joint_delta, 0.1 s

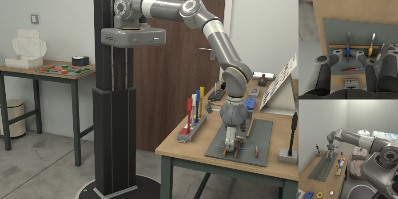R joints -17 87 -40 50 -106 -72 55, 752 31 27, -7 8 -99, -56 82 10, 6, tips 0 -17 176, 30 119 162, 0 13 178, -30 124 157. Torso joints 974. Base. Camera 1550 -913 556, -79 55 -28, 57 82 2

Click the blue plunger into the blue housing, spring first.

R498493499507500498499494t500524488i500496503m500464479r500491508
